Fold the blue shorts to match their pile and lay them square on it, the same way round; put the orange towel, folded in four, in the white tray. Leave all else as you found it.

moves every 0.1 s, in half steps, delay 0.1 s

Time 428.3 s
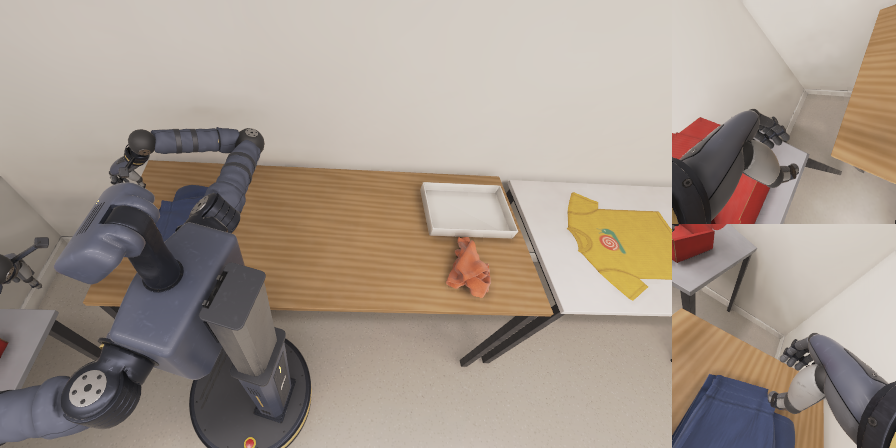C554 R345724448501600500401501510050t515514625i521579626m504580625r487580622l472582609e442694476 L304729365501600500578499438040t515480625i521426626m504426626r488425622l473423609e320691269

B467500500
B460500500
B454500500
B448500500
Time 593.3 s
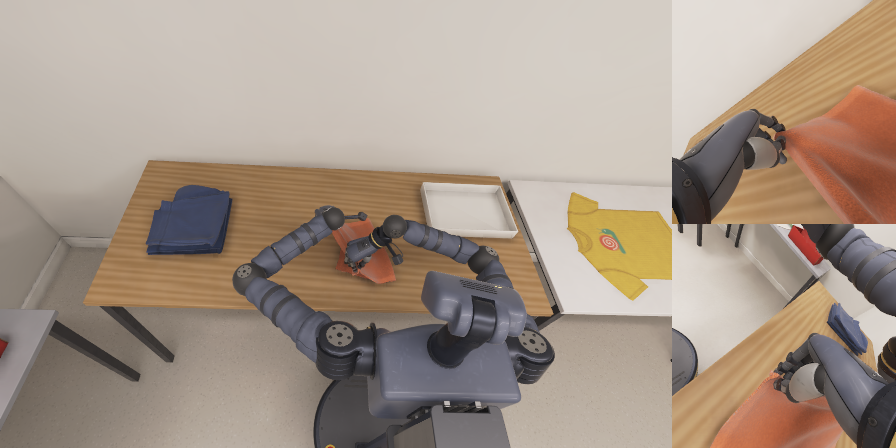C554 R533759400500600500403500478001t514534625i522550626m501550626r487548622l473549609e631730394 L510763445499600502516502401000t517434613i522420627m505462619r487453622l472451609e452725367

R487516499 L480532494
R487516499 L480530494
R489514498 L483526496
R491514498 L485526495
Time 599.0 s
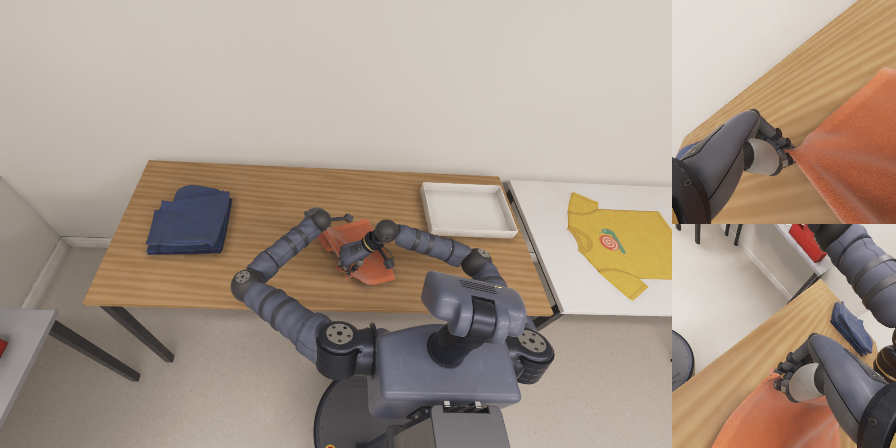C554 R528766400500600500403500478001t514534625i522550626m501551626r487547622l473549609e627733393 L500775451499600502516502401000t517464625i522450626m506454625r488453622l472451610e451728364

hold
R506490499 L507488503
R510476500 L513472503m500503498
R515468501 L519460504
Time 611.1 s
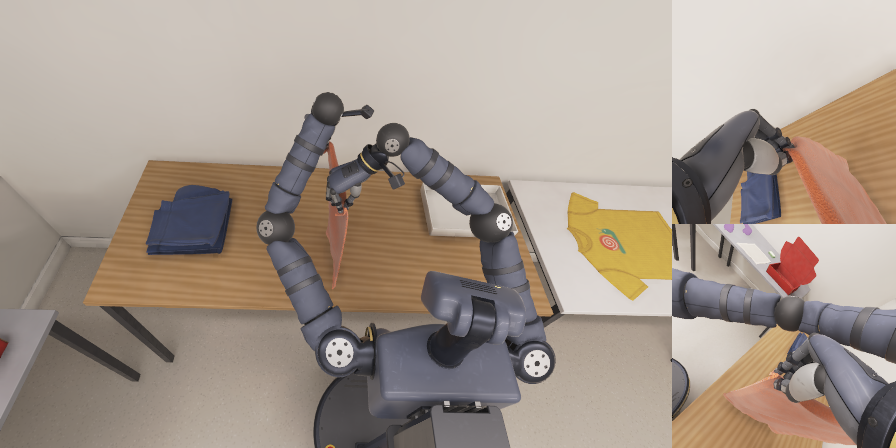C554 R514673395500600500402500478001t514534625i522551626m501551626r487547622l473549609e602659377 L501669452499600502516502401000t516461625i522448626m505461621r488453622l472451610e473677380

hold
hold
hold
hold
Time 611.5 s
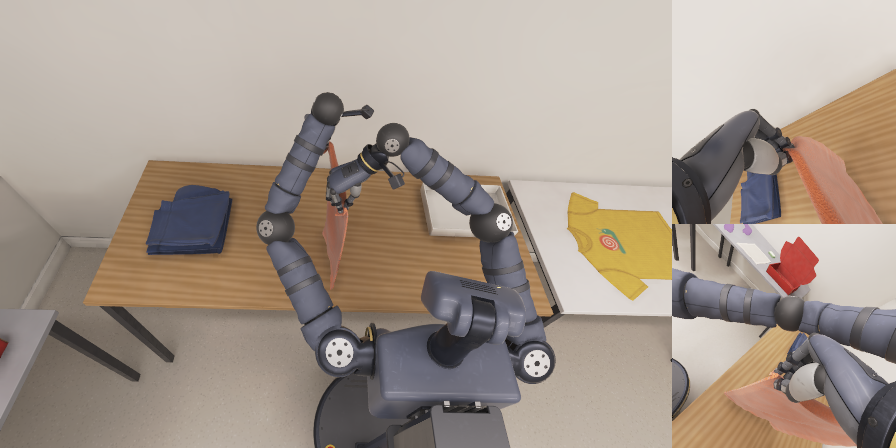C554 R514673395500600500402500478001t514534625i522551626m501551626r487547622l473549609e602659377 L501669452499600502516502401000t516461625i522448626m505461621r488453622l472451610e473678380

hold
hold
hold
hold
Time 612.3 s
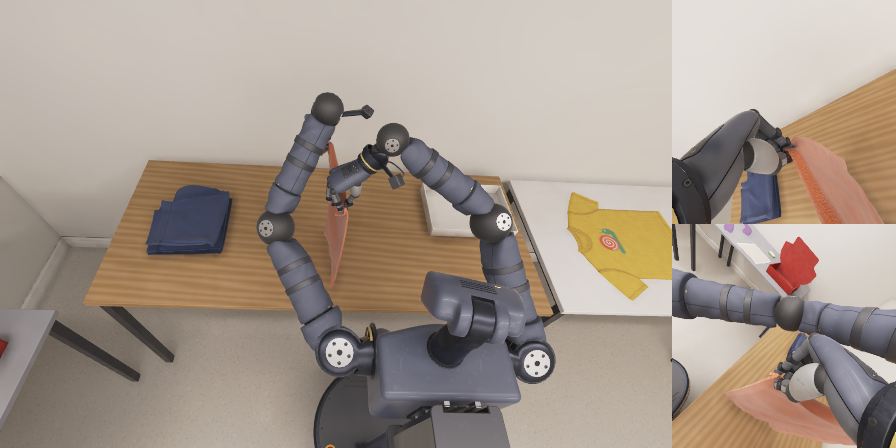C554 R514673395500600500402500478001t514534625i522551626m501551626r487547622l473549609e602659377 L501669452499600502516502401000t516461625i522448626m505461621r488453622l472451610e473678380

hold
hold
hold
hold
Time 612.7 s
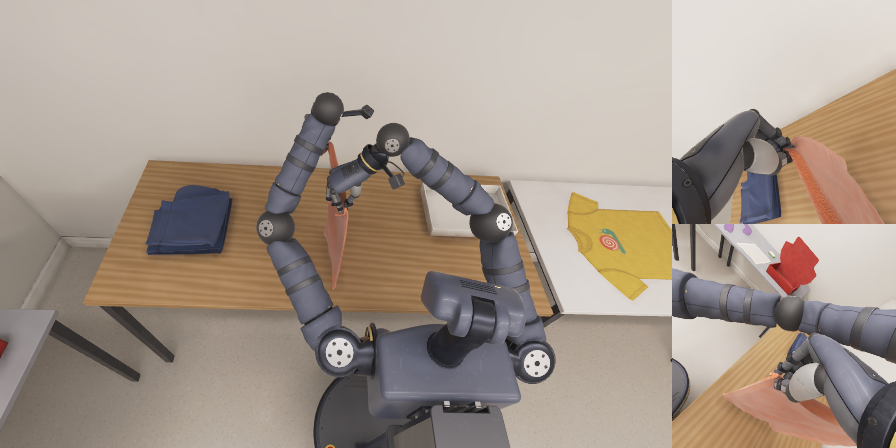C554 R514673395500600500402500478001t514534625i522551626m501551626r487547622l473549609e602659377 L501669452499600502516502401000t516461625i522448626m505461621r488453622l472451610e473678380

hold
hold
hold
hold
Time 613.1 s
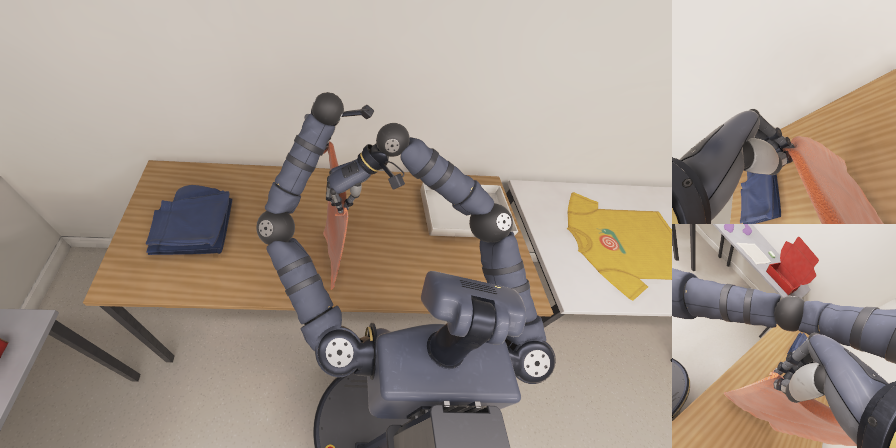C554 R514673395500600500402500478001t514534625i522551626m501551626r487547622l473549609e602659377 L501669452499600502516502401000t516461625i522448626m505461621r488453622l472451610e473678380

hold
hold
hold
hold
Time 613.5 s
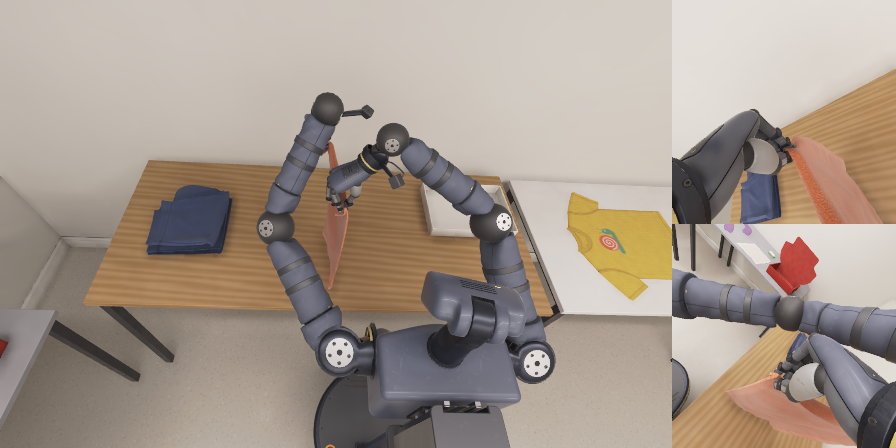C554 R514673395500600500402500478001t514534625i522551626m501551626r487547622l473549609e602659377 L501669452499600502516502401000t516461625i522448626m505461621r488453622l472451610e473678380

R515506501e521496503 L513506503
R530514504e541492507 L528514506
R537518508e548496512 L537518508
R539518508 L539518510
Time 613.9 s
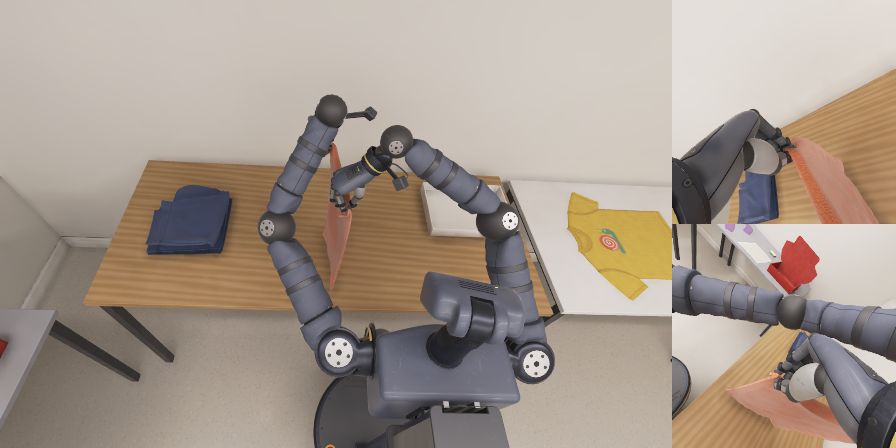C554 R517675396500600500402500478001t514534625i522551626m501551626r487547622l473549609e606659377 L505671452499600502516502401000t516461625i522448626m505461621r488453622l472451610e474678381

R536520506 L537518510
R534522507 L535520509
R537522508 L535520509
R539522508 L537522508
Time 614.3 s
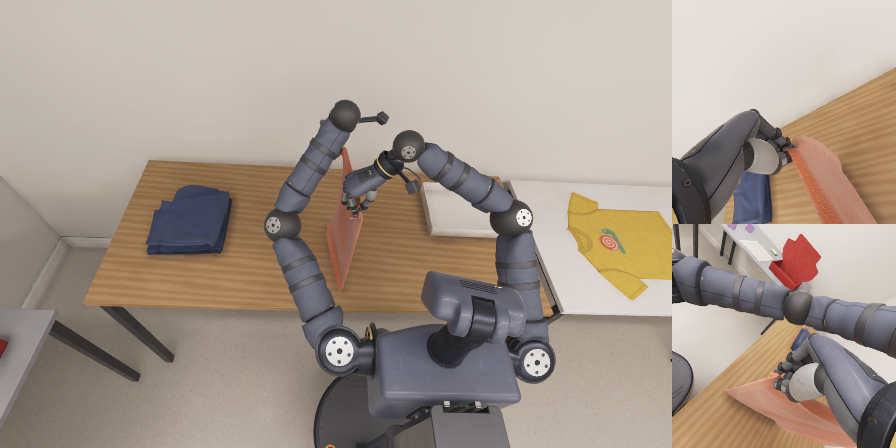C554 R525680398500600500402500478001t514534625i522551626m501551626r487547622l473549609e616660381 L513675454499600502516502401000t516461625i522448626m505461621r488453622l472451610e477680383

R541524507 L541524509
R541526507 L541524509
R541528507 L541526509
R541530507 L541528509
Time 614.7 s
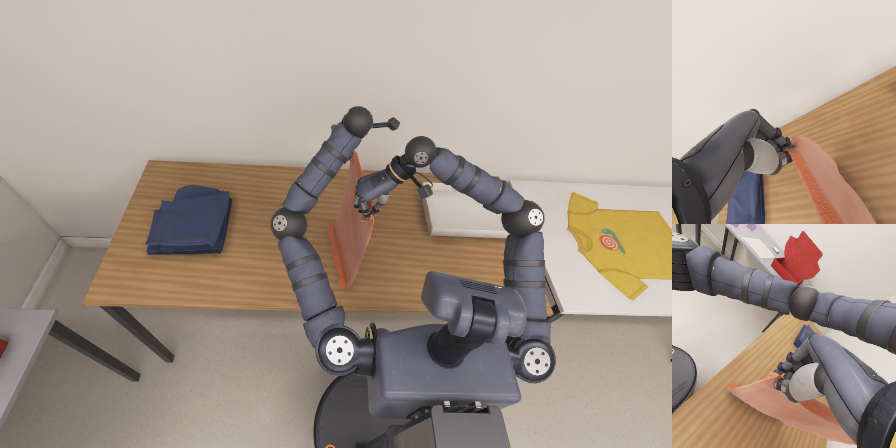C554 R534685400500600500402500478001t514534625i522551626m501551626r487547622l473549609e626663384 L521681456499600502516502401000t516461625i522448626m505461621r488453622l472451610e480682386

R543532509 L543532511
R545534508 L543534511
R547536508 L545536510
R547538508 L545538510e521514512
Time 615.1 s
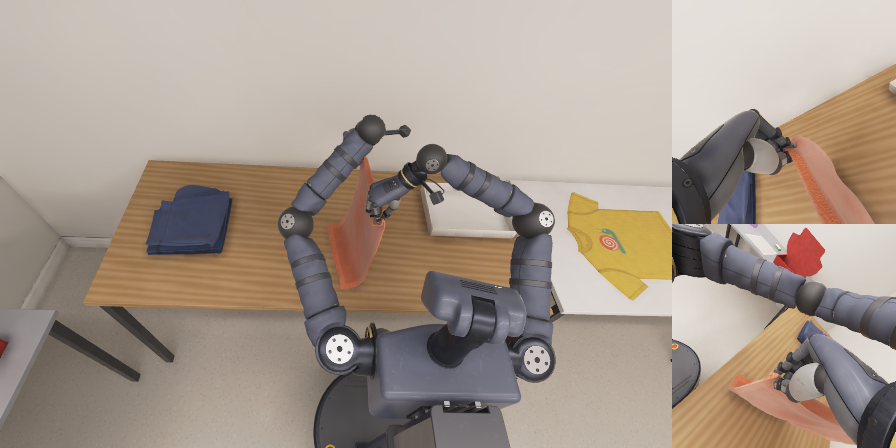C554 R543692402500600500402500478001t514534625i522551626m501551626r487547622l473549609e636668386 L531688459499600502516502401000t516461625i522448626m505461621r488453622l472451610e485686389

R545540508 L548540512e523512511
R547542510 L546540512e523514511
R547544510 L546542512
R547544508e546524496 L548542512
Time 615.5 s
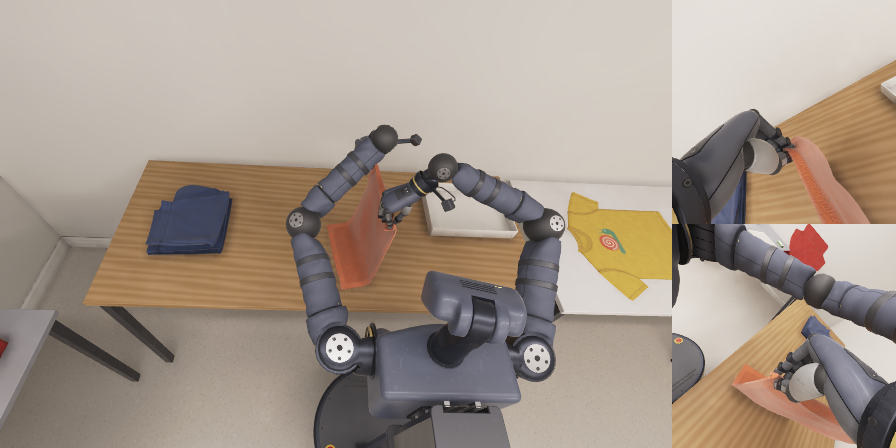C554 R553701404500600500402500478001t514534625i522551626m501551626r487547622l473549609e646674387 L541697461499600502516502401000t516461625i522448626m505461621r488453622l472451610e489689392

R547544508e545522492 L548544512
R549542509 L545544510
R547542510 L545542510
R547544508 L546540512
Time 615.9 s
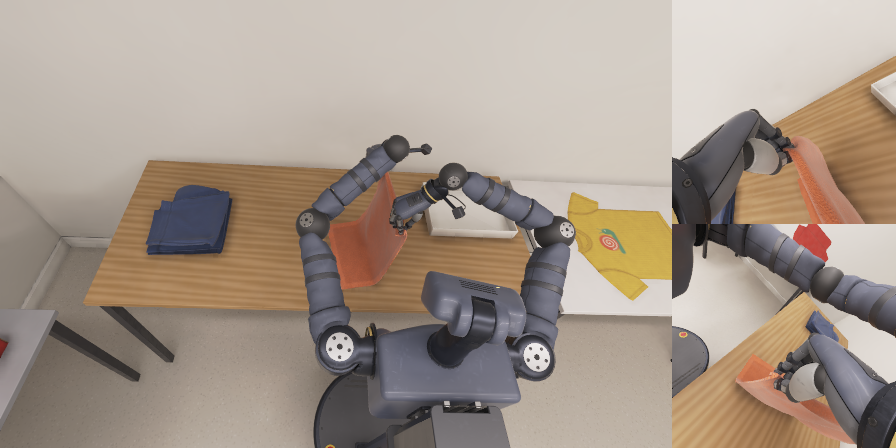C554 R564711406500600500402500478001t514534625i522551626m501551626r487547622l473549609e656679386 L551706463499600502516502401000t516461625i522448626m505461621r488453622l472451610e496693394

R547542508 L546540512
R545540508 L545540510
R543540509e532520489 L543538511
R543538509 L541536511
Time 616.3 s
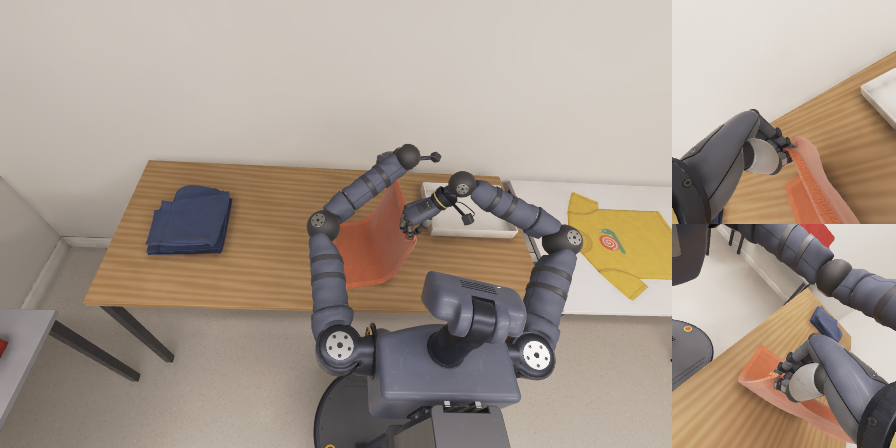C554 R574720408500600500402500478001t514534625i522551626m501551626r487547622l473549609e665686384 L561715465499600502516502401000t516461625i522448626m505461621r488453622l472451610e503697396

R541538507 L539536510
R541538507 L537536510
R539534508 L535532511
R536532506 L533532509
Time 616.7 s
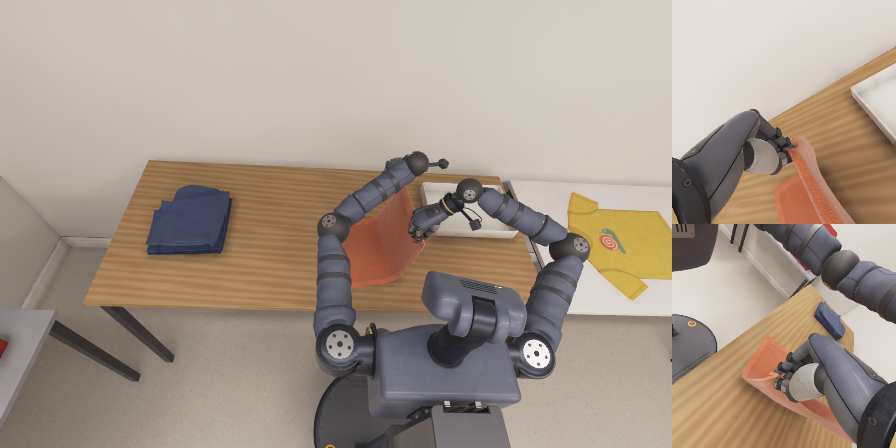C554 R583728410500600500402500478001t514534625i522551626m501551626r487547622l473549609e672691381 L570723468499600502516502401000t516461625i522448626m505461621r488453622l472451610e510700397

R534532507 L533530509
R532530507 L531528510
R532530505e519510485 L531528510e529504500
R530530506 L530528508e528504498
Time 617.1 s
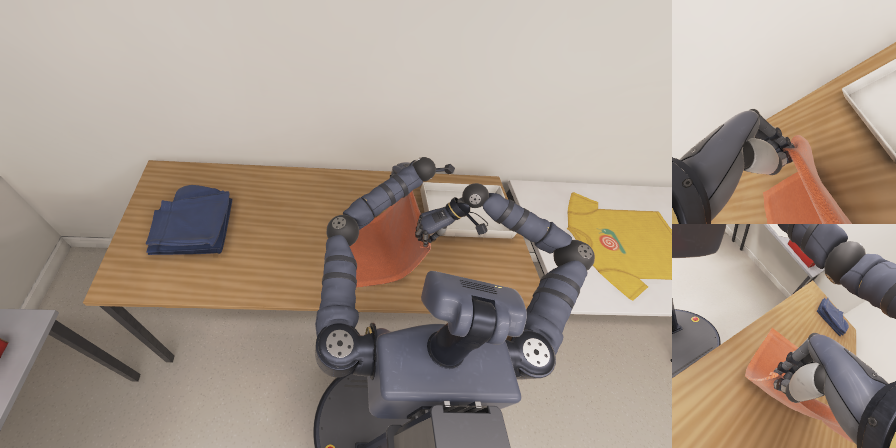C554 R590735412500600500402500478001t514534625i522551626m501551626r487547622l473549609e677696378 L577730469499600502515502401000t516461625i522448626m505461621r488453622l472451610e517703397

R530526506 L526524508e528498498
R528526506 L525524509e524490497
R528526506 L525522509e526486496
R526526505 L522522507e526490496
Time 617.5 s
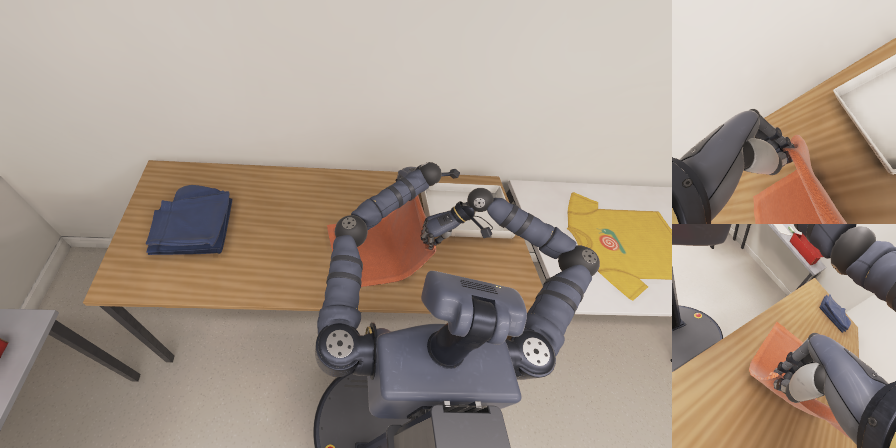C554 R596740413500600500402500478001t514534625i522551626m501551626r487547622l473549609e681698375 L583736471499600502515502401000t516461625i522448626m505461621r488453622l472451610e523703397

R517516502 L513512505e516494497
hold
hold
L496498501
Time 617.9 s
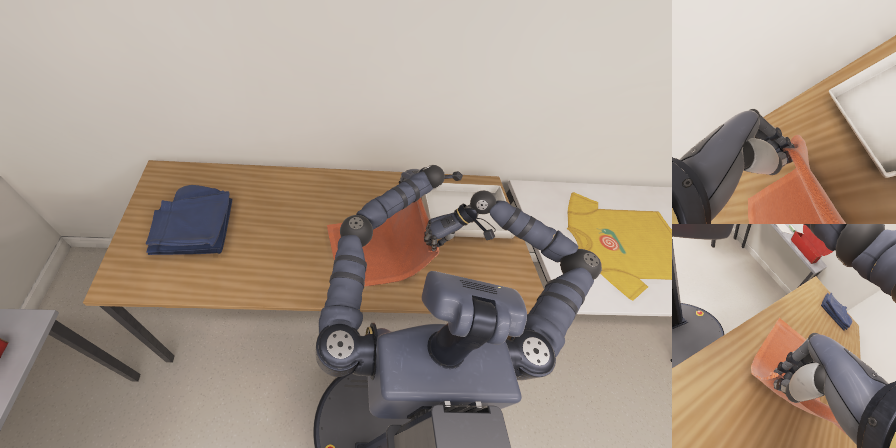C554 R599743414500600500402500478001t514534625i522551626m501551626r487547622l473549609e683700374 L586738471499600502515502401000t516461625i522448626m505461621r488453622l472451610e526701396

hold
hold
hold
hold
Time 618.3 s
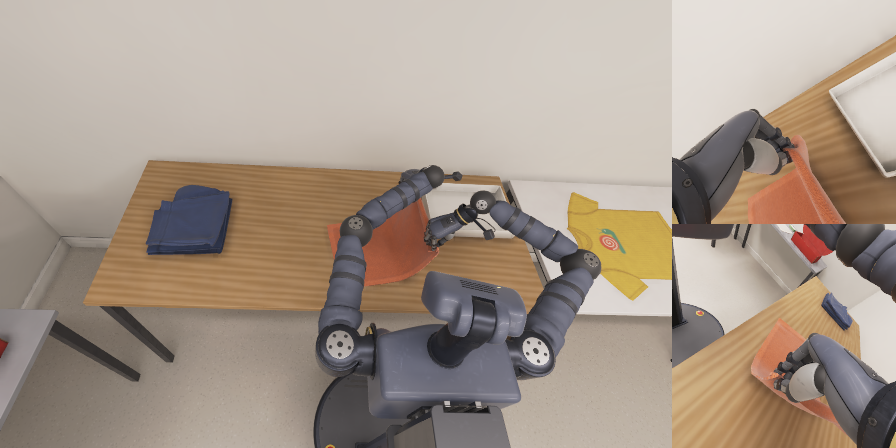C554 R599743414500600500402500478001t514534625i522551626m501551626r487547622l473549609e683700374 L586739471499600502515502401000t516461625i522448626m505461621r488453622l472451610e526701396

hold
R487498497 L484496500
R474496494 L470496496e462492502
R468494493 L464498494
R467496491 L461498492
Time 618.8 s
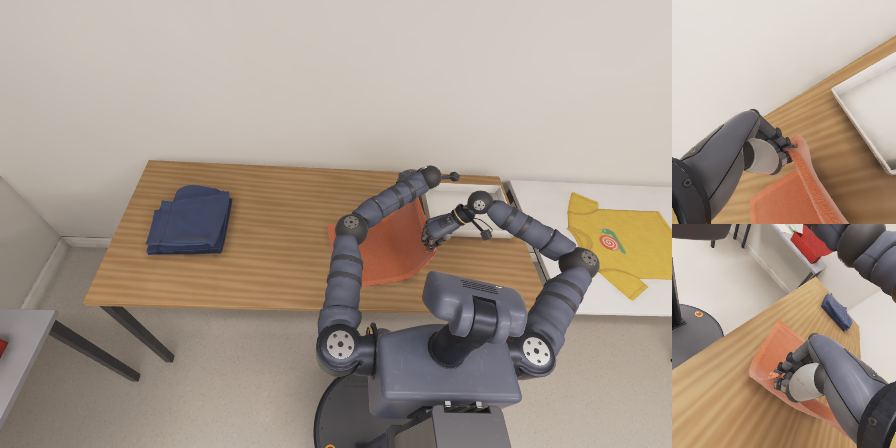C554 R596743413500600500402500478001t514534625i522551626m501551626r487547622l473549609e682700375 L583738470499600502515502401000t516461625i522448626m505461621r488453622l472451610e523701397

R467498491 L464498494
R470498492 L464498494
R468498493 L462498494
R465498491 L460498495
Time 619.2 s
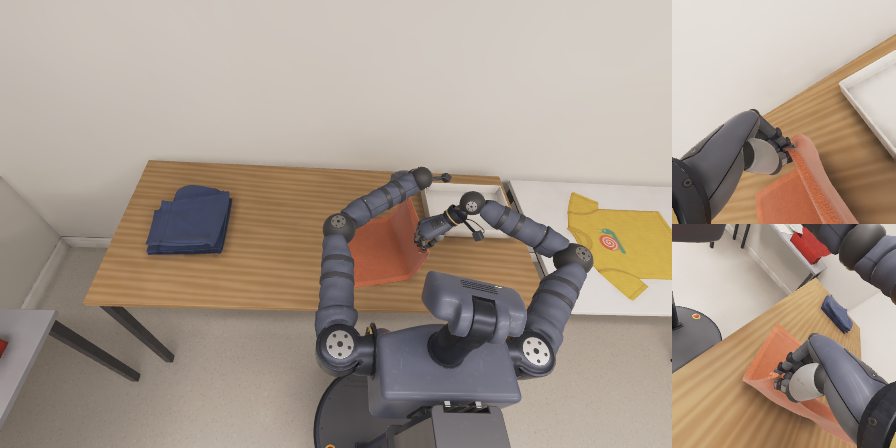C554 R589742412500600500402500478001t514534625i522551626m501551626r487547622l473549609e679699378 L576738469499600502516502401000t516461625i522448626m505461621r488453622l472451610e514701397

R463500492 L457502493
R461504492e479492515 L457508493
R461512490 L457514493
R461516490 L456520494
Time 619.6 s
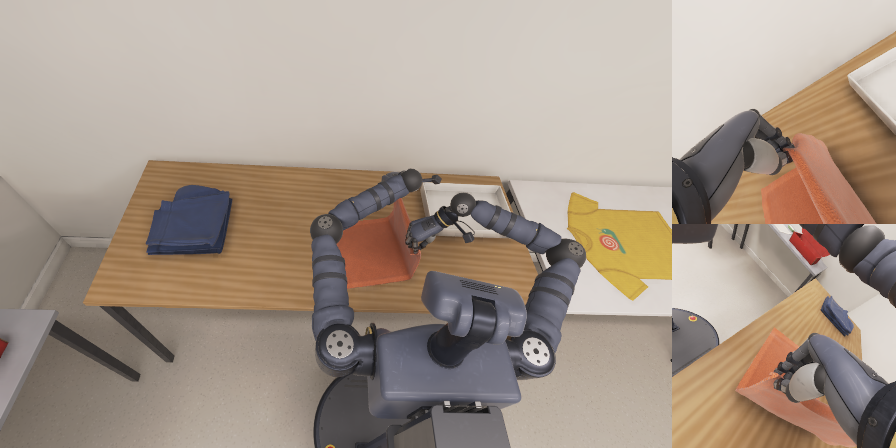C554 R582743410500600500402500478001t514534625i522551626m501551626r487547622l473549609e674698381 L568740467499600502515502401000t516461625i522448626m505461621r488453622l472451610e505703397

R461520490 L454524494e456508494
R459524491 L454528494
R459526491 L456526494
R459526491 L456528494
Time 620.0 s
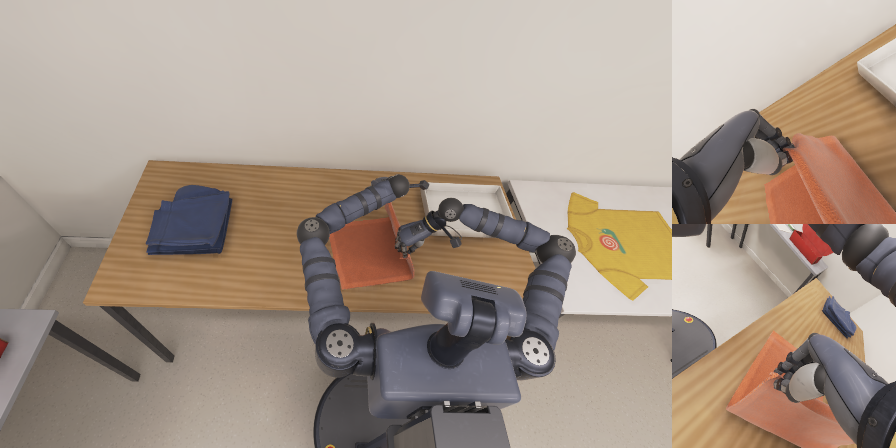C554 R573748408500600500402500478001t514534625i522551626m501551626r487547622l473549609e669699384 L558746465499600502515502401000t516461625i522448626m505461621r488453622l472451610e496705396

R459528491e469502517 L453528492
R461530488 L453530492
R461530490 L454530494
R461530490 L456532494
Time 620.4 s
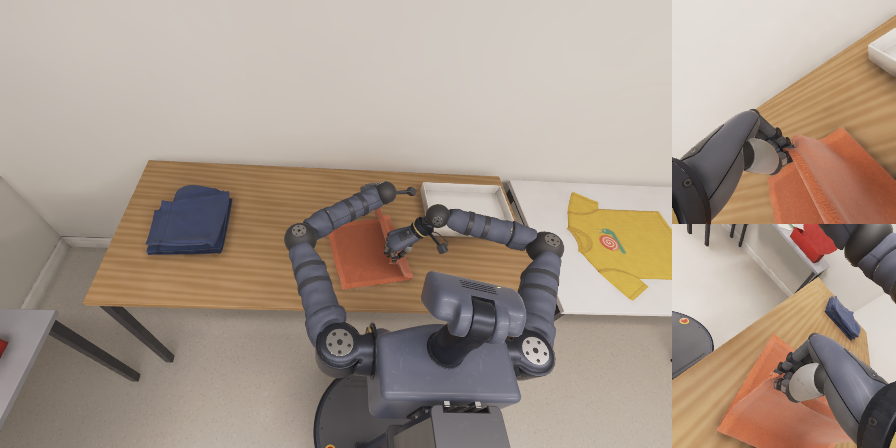C554 R565754406500600500402500478001t514534625i522551626m501551626r487547622l473549609e663701388 L550752464499600502515502401000t516461625i522448626m505461621r488453622l472451610e487709393

R461532490 L456534494
R461532492 L456532494
R463532492 L457530493e463510482
R465530491 L457528493e465508481
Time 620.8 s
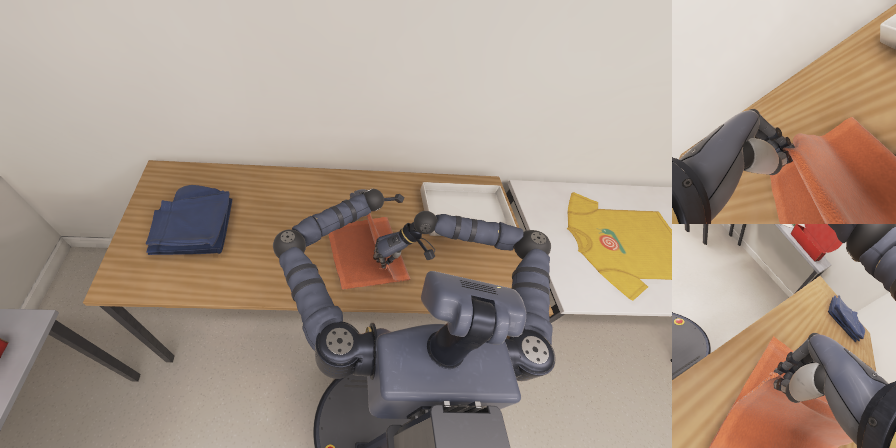C554 R557761405500600500402500478001t514534625i522551626m501551626r487547622l473549609e656704391 L541759462499600502515502401000t516461625i522448626m505461621r488453622l472451610e479713390

R465528491 L460528495e469512482
R468528493 L462530494e472512484
R470528492 L462528494e472508484
R470526492 L464526496
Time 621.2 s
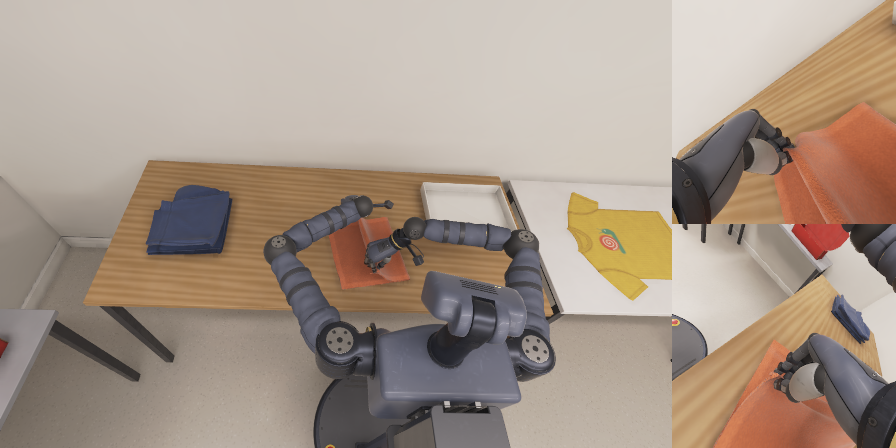C554 R550767404500600500402500478001t514534625i522551626m501551626r487547622l473549609e650706393 L533766460499600502515502401000t516461625i522448626m505461621r488453622l472451610e473715386

R470524492e471504508 L467522497
R472526494 L466524495
R474524494 L468522495
R476524493 L470522496
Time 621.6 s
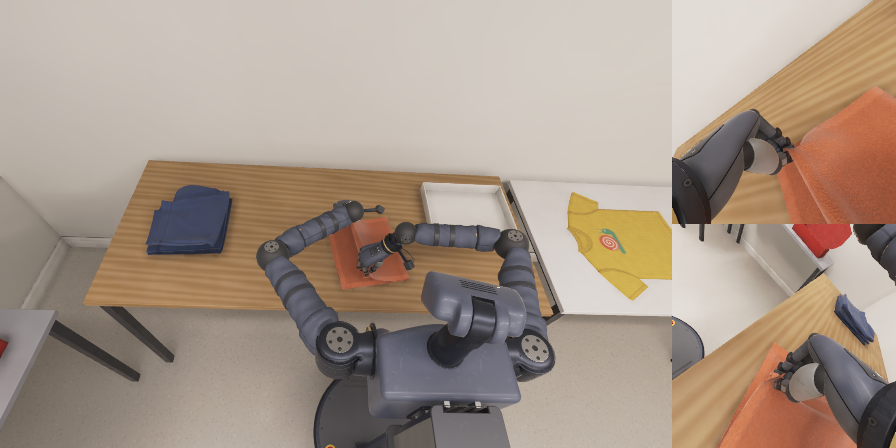C554 R544772402500600500402500478001t514534625i522551626m501551626r487547622l473549609e644708395 L526772459499600502516502401000t516461625i522448626m505461621r488453622l472451610e468717383

R478522495 L473522498
R478522493 L473520498
R478522493 L473518498
R480520494 L475516497
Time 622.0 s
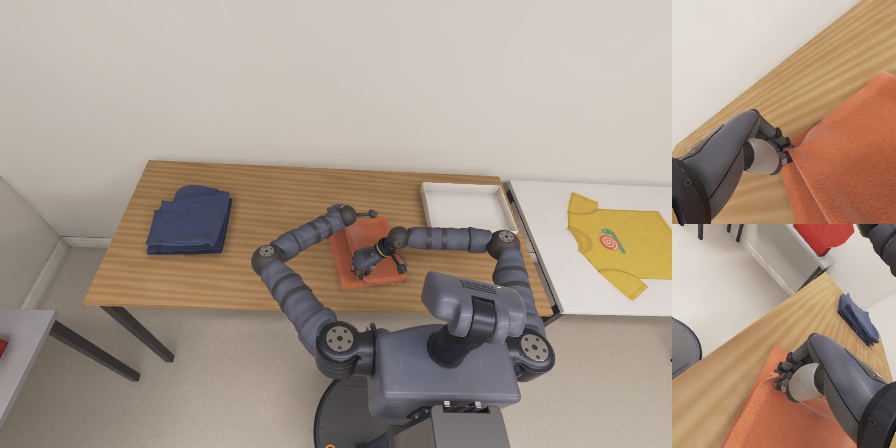C554 R540776402500600500402500478001t514534625i522551626m501551626r487547622l473549609e639711396 L522776458499600502515502401000t516461625i522448626m505461621r488453622l472451610e464720380

R489512496 L484510500
R495504497
hold
L496496501
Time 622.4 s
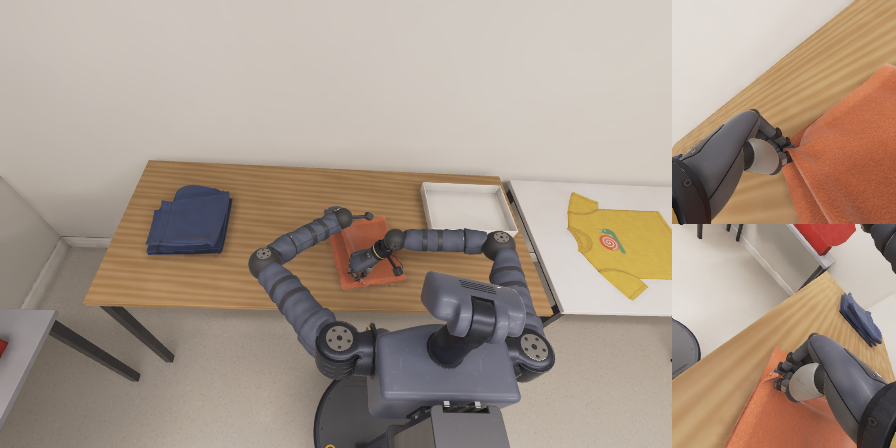C554 R538779401500600500402500478001t514534625i522551626m501551626r487547622l473549609e637713396 L519779457499600502515502401000t516461625i522448626m505461621r488453622l472451610e462721378

hold
R495502497 L492500502
R493504497 L488502503
R493506497 L484504502
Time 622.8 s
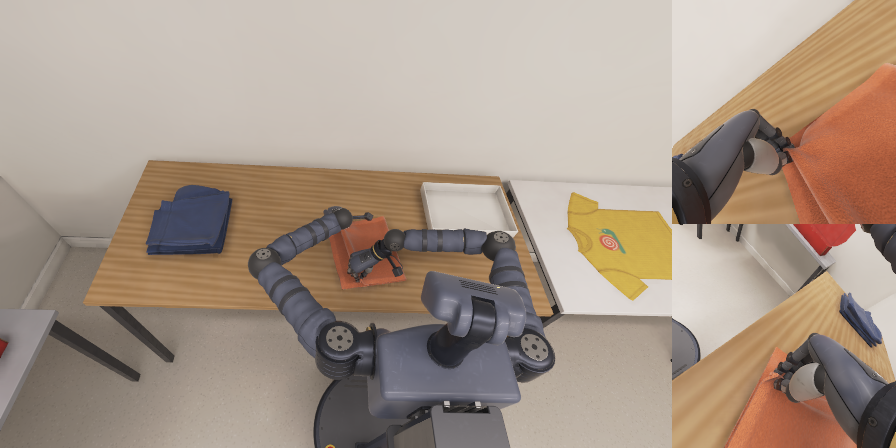C554 R537779401500600500402500478001t514534625i522551626m501551626r487547622l473549609e637713396 L518779457499600502515502401000t516461625i522448626m505461621r488453622l472451610e462721378

R491506496 L482506500
R490506494 L484508500
R490508494 L484508500
R493508495 L484506500
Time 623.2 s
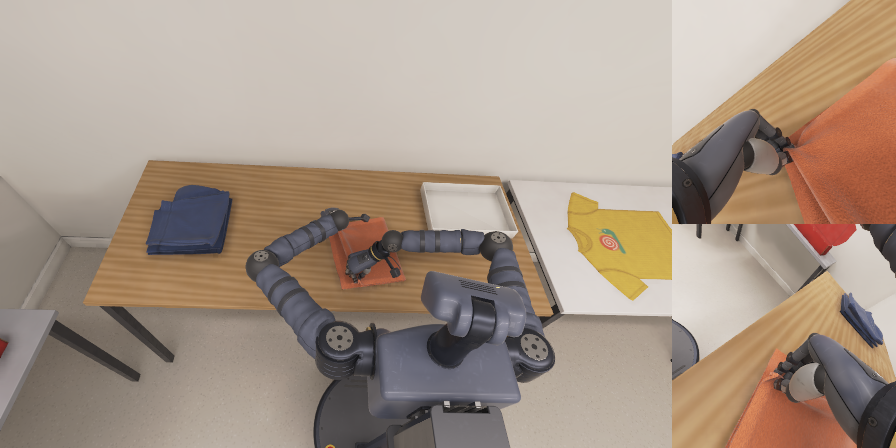C554 R536780401500600500402500478001t514534625i522551626m501551626r487548622l473549609e635714396 L516781457499600502515502401000t516461625i522448626m505461621r488453622l472451610e460722377

R493506495 L484504502
hold
hold
L497496503
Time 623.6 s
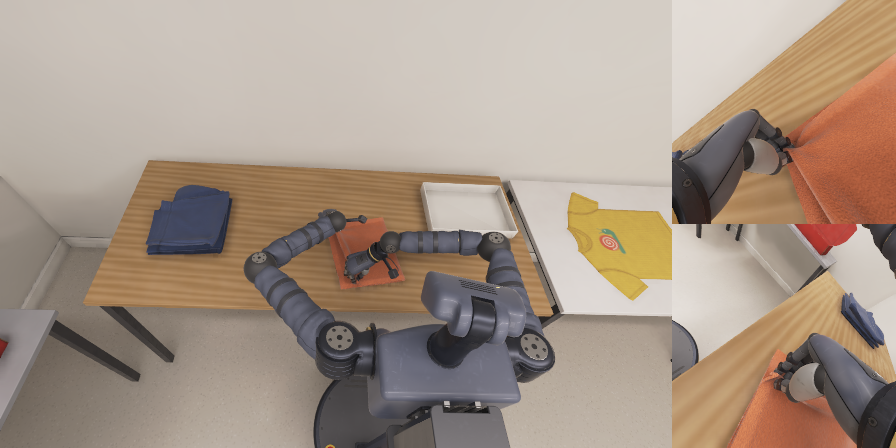C554 R535782400500600500402500478001t514534625i522551626m501551626r487548622l473549609e634715396 L513782456500600502515502401000t516461625i522448626m505461621r488453622l472451610e459722375

hold
Lt501475489i497513495m499492502r500493500l499494500
Lt495513500i498493502m500492501r501492500
Lt495519500m500492501r502492500l496486503
Lt495520500i500493501m500489504r501484504l497486502
Lt497516499i500493501m500488505r500484504l498485501
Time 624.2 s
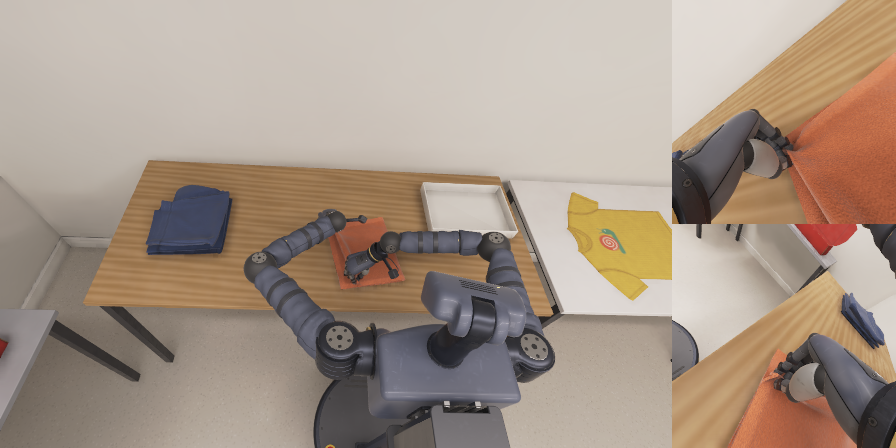C554 R535782400500600500402500478001t514534625i522551626m501551626r487547622l473549609e634715396 L513782457499600502516502401004t512470625i520445627m505456620r489445622l470443611e459722375

Li500493501m500488504r500484504l499485500
Li500493501m500488504r500486501l500485499
Li500493501m500487504r500487500l501485498
Li500492501m500487504r499488499l502485496
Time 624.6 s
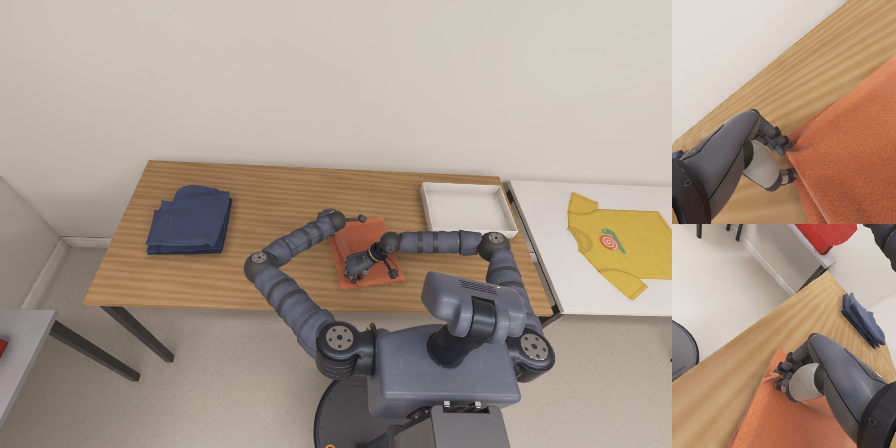C554 R535782400500600500402500478001t514534625i522551626m501551626r487547622l473549609e634715396 L513782457499600502516502401027t509485624i521440628m505446624r489425626l468423612e459722375

Li500492501m500487503r499488499l503485495
Li500492501m500487503r499488498l504486494
Li500492501m500487503r499488498l503492497
Li500493500m500486502r499489497l501496498
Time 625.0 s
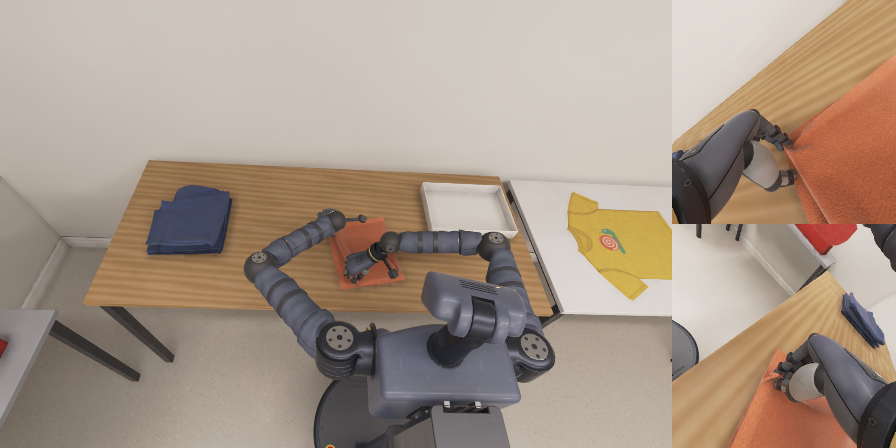C554 R535782400500600500402500478001t514534625i522551626m501551626r487547622l473549609e633715396 L513782457499600502516502401035t509486624i521435629m505438626r488411625l470406607e459722375

Li500493500m500487502r500491497l500498499
Li500493500m500487501r500495498l500498499
Lm500486501
Li500492500m500487500
